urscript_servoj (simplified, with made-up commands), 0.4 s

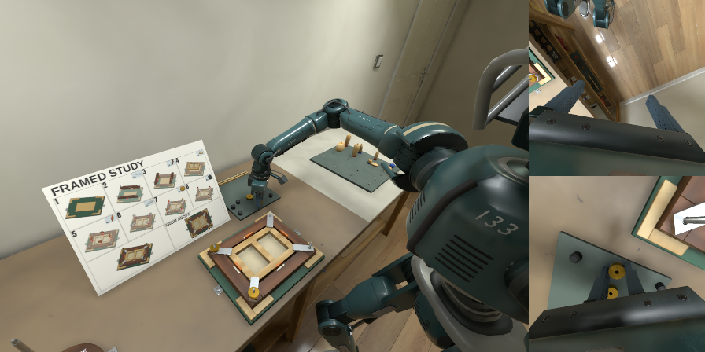R joints 93 67 -116 94 -91 67 -141, 445 -399 825, 0 0 -100, 21 98 0, 27. L joints -19 123 29 123 120 -78 44, 348 290 1056, 0 0 -100, 0 100 0, 110. Torso joints 377. Base. Camera 482 296 1432, -6 -82 -57, -100 3 6
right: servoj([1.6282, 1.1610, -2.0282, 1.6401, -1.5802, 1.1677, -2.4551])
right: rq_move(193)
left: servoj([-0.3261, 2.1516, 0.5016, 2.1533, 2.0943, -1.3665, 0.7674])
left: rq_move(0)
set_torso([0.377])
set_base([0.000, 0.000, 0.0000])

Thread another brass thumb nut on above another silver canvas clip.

right: servoj([1.6849, 1.1949, -2.0045, 1.7316, -1.5858, 1.2436, -2.4755])
right: rq_move(220)
left: servoj([-0.3252, 2.1507, 0.5010, 2.1540, 2.0938, -1.3668, 0.7675])
